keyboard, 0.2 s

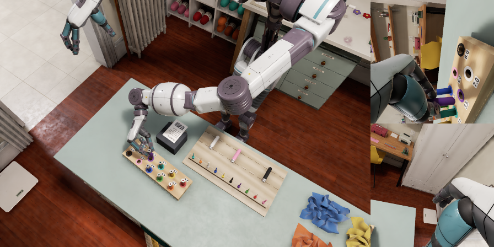R -314 656 693, 1 100 0, -83 1 -56, 119, tips 21 -13 152, 30 130 154, 6 130 155. L -159 1129 480, 56 60 -57, 70 3 72, 2, tips 22 -42 153, 25 -73 155, 8 -56 79. Base. Camera 1242, 1 87 49, 100 -1 0

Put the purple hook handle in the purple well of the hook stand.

L> a4 f3 x2
